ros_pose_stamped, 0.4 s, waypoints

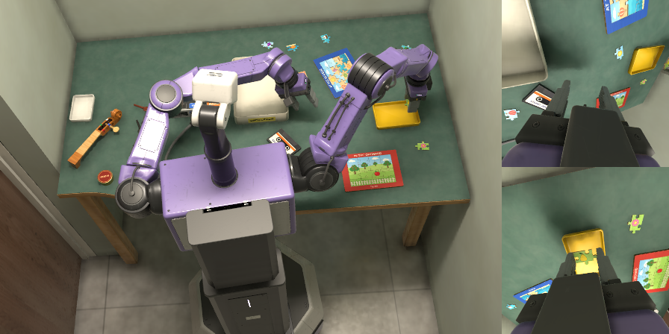R 352 -602 836, 0 0 -100, -100 8 0, 41. L 391 -271 868, -11 -39 -91, -26 -87 41, 56. Base. Camera -703 -78 2469, 49 1 -87, -14 -99 -8
right_pose: {position: {x: 0.3522, y: -0.6020, z: 0.8364}, orientation: {x: 0.679, y: -0.734, z: 0.000, w: 0.001}}
right_gripper: {position: 0.0414}
left_pose: {position: {x: 0.3908, y: -0.2709, z: 0.8677}, orientation: {x: 0.968, y: -0.142, z: -0.029, w: 0.206}}
left_gripper: {position: 0.0564}
base: {forward: 0.0000, left: 0.0000, turn_left: 0.000}

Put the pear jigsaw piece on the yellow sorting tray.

right_pose: {position: {x: 0.3539, y: -0.6023, z: 0.8008}, orientation: {x: 0.679, y: -0.734, z: 0.000, w: 0.001}}
right_gripper: {position: 0.0364}
left_pose: {position: {x: 0.3907, y: -0.2709, z: 0.8677}, orientation: {x: 0.968, y: -0.142, z: -0.029, w: 0.206}}
base: {forward: 0.0001, left: 0.0000, turn_left: 0.000}
